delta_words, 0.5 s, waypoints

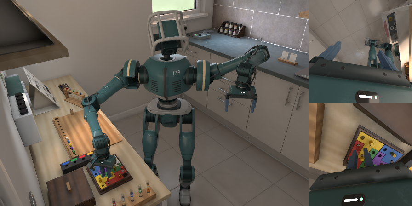R -284 933 888, -1 100 -1, -95 0 30, 20. L 383 658 1020, 0 100 0, -99 0 14, 110. Base. Camera 1013, -2 51 86, 100 4 0

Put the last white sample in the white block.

R left 121 up 4 away 134 tipaway 0 open 6 L right 0
